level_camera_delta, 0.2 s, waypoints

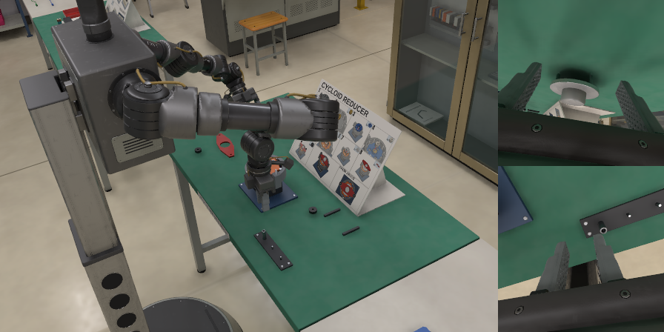R -50 999 1178, 0 100 0, 33 0 -94, 31. L -82 1079 1794, 38 79 -48, 78 0 62, 90. Base. Camera 1116, -5 59 81, 100 9 0

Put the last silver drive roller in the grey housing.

R494517467500501500500 L500500500500500500500 B500500500
